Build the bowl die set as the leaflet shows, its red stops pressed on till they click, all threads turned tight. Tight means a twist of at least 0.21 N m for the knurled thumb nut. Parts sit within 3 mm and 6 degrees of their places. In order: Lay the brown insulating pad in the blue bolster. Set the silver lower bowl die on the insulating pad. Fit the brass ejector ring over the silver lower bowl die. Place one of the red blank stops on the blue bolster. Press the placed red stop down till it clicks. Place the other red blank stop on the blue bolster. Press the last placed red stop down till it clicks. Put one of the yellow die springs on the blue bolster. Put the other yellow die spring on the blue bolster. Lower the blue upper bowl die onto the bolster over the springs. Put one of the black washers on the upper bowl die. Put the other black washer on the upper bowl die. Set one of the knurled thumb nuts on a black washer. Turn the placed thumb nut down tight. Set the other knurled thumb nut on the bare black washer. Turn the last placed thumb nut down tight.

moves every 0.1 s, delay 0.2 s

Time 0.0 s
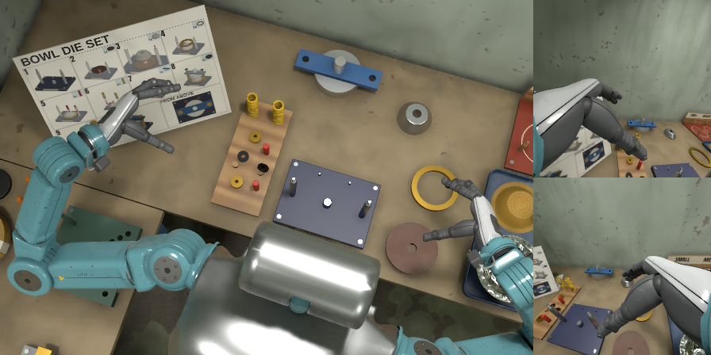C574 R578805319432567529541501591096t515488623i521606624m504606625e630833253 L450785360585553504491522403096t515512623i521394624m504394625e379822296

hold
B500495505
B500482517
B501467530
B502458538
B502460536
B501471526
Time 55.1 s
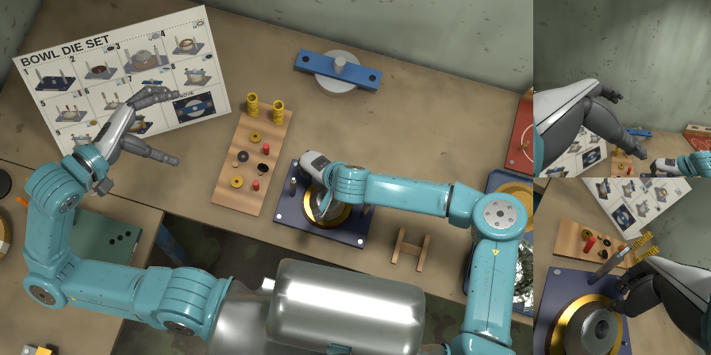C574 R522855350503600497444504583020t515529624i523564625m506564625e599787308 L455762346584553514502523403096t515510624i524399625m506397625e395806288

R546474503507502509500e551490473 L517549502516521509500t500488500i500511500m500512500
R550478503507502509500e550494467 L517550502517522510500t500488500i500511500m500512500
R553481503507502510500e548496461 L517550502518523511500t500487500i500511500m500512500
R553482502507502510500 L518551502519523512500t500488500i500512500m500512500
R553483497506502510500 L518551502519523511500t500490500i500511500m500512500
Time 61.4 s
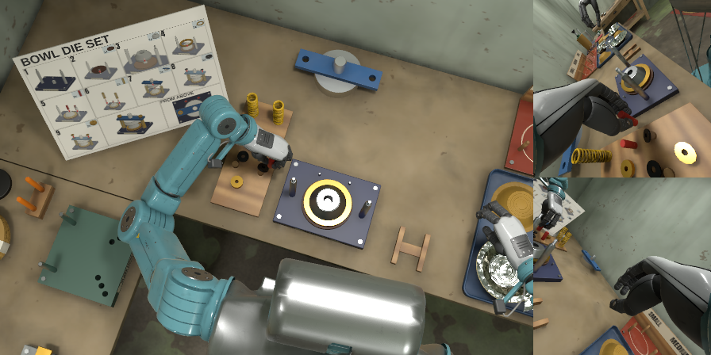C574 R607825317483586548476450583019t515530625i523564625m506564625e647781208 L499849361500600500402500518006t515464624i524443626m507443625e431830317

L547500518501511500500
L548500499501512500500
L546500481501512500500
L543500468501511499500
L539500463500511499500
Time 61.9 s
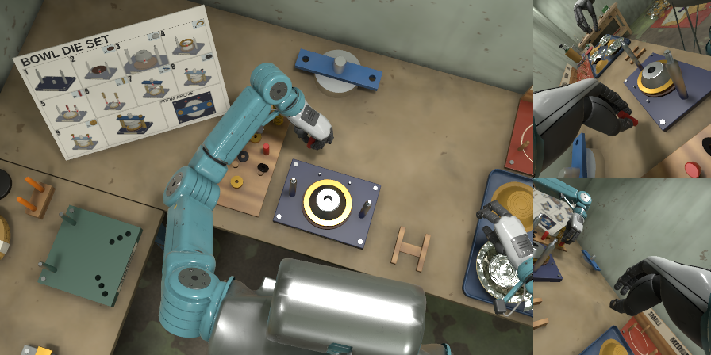C574 R607825317483586548476450583019t515530625i523564625m506564625e647781208 L522849369499600499408500539006t515464624i524443626m507443625e456823332

L536501463500509500500
L532502468500507500500e514502498
L521509479500504499500e506501499
L509514490499502499500
L502511496
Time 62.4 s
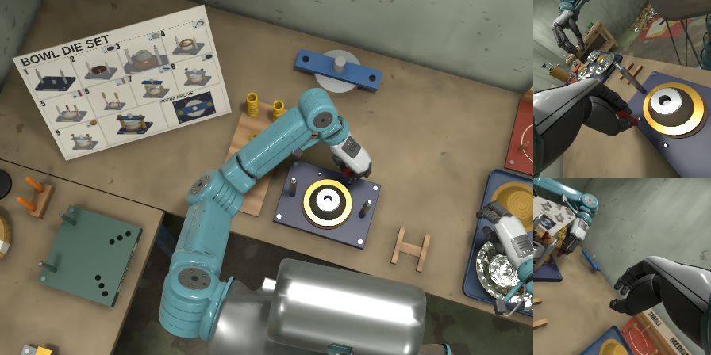C574 R607825317483586548476449583019t515530625i523564625m506564625e647781208 L541850352499600500416499554006t515464624i524443626m507443625e467825331

hold
hold
L500500500
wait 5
L500501501499500500500
L500502501t501484494i498509496
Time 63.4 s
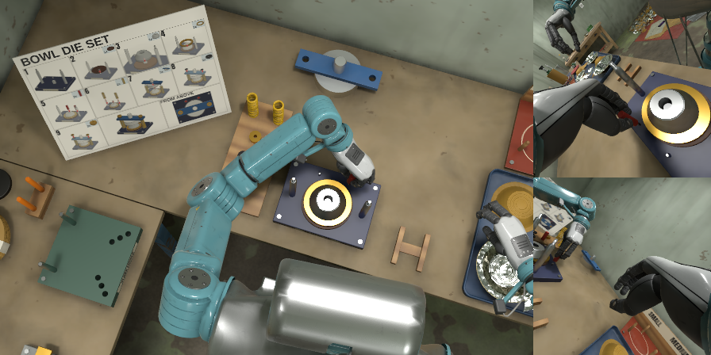C574 R607825317483586548476449583019t515530625i523564625m506564625e647781208 L543853350500600499416500555006t515464624i524443626m507443625e468826330

L500502501498500500500
hold
L501501501498500500500
L501502501
L500502500498500500500e499497503
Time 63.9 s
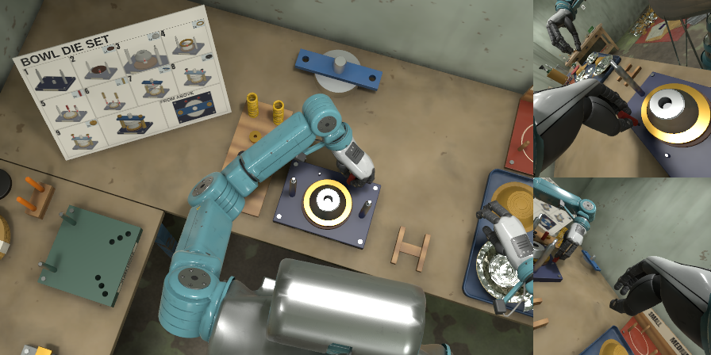C574 R607825317483586548476449583019t515530625i523564625m506564625e647781208 L543854350500600497416502555006t515464624i524443625m507443625e468826330

L500502500e497496504
L499504501e497497503
L500506500e498499501
L500506500e499500501
L500506500
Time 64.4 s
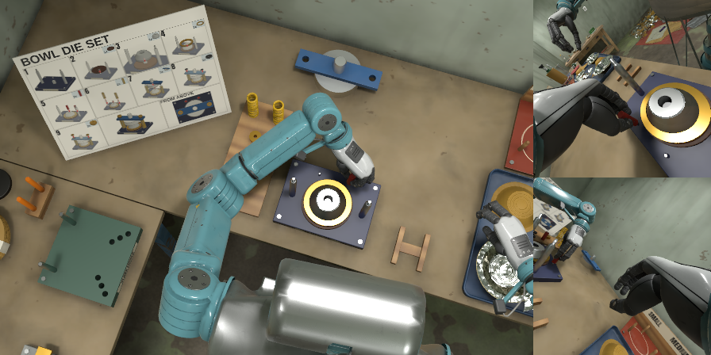C574 R607825317483586548476449583019t515530625i523564625m506564625e647781208 L543856350500600494416503555006t515464624i524443625m507443625e468825331

L500506500
L500505500
L500503500499500501500
hold
L500500500500500500500
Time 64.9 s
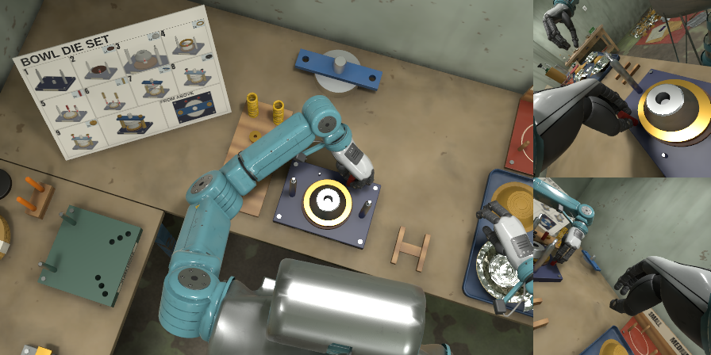C574 R607825317483586548476449583019t515530625i523564625m506564625e647781208 L543859350500600494416503555006t515464624i524443625m507443625e467825331

hold
hold
Lt501489497i499506498m499506498
Lt500497499i500502499m500502499
Lt500501500i500499500m500499500
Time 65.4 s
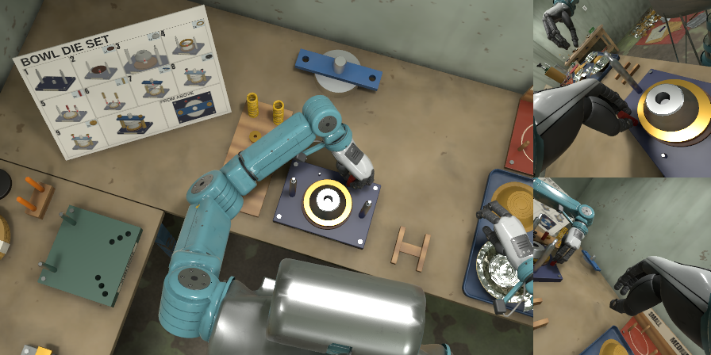C574 R607825317483586548476449583019t515530625i523564625m506564625e647781208 L543859350500600494416503555006t515464624i524443625m507443625e468825331

Lt500501500i500498500m500498500
Lt500501500i499498500m500498500
Lt500502500i500498500m500497500
Lt500507500i500493500m500493500
Li500493500m500493500
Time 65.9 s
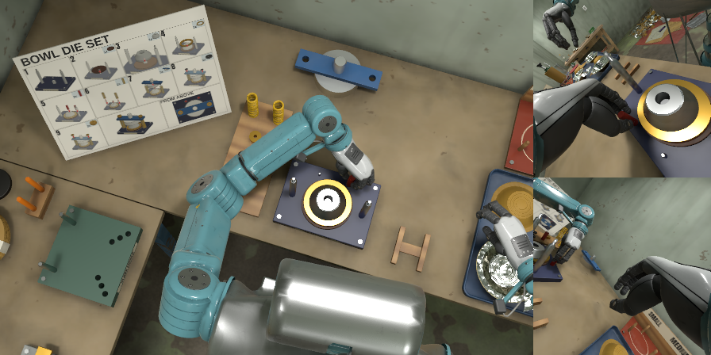C574 R607825317483586548476449583019t515530625i523564625m506564625e647781208 L543859350500600494416503555010t515466624i524441625m506440625e468825331

Lt500504500i500495500m500496500
hold
hold
hold
L500499500
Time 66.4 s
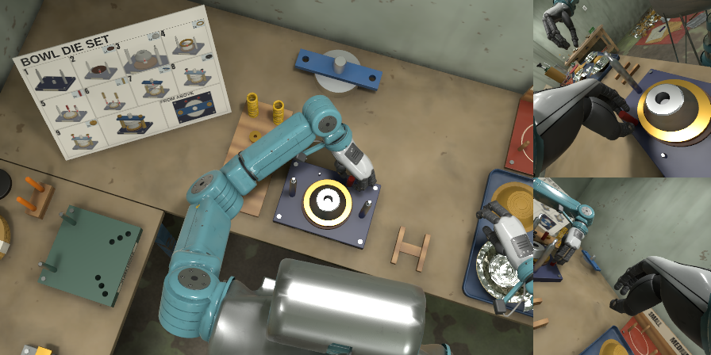C574 R607825317483586548476449583019t515530625i523564625m506564625e647781208 L543859350500600494416503555023t515472624i524434625m506434625e468825331

L500494500
L500489500
L500485500
L501485499501500501500
L505489496506500506500
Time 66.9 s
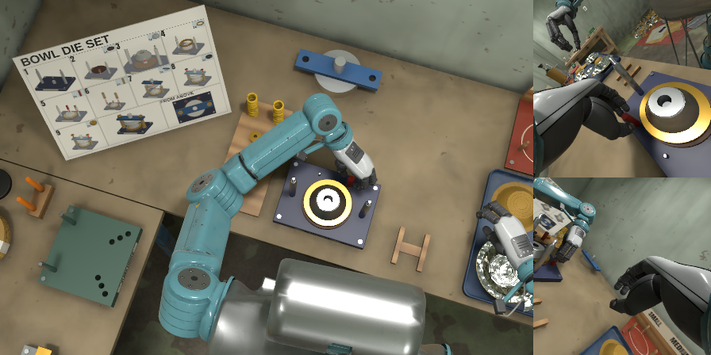C574 R607825317483586548476449583019t515530625i523564625m506564625e647781208 L543856350500600494416503555023t515472624i524434625m506434625e468824331

L510495493510500510500
L512500491512501512500e513487508
L511502492511501512500e512485509
L506502495507500507500e507490506
hold
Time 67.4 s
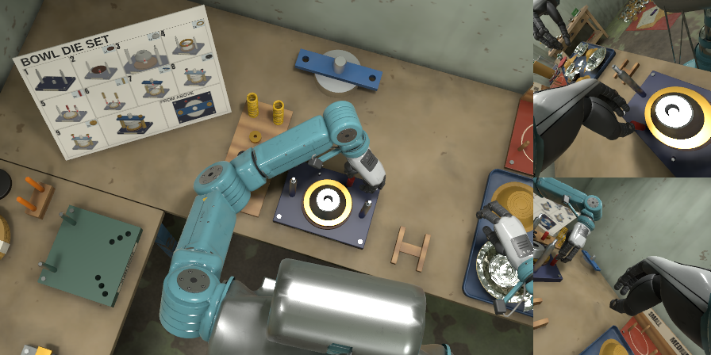C574 R607825317483586548476449583019t515530625i523564625m506564625e647781208 L546852348485598509418483554023t515472624i524434625m506434625e472820334

hold
hold
L500502500
L500504500
L499506500
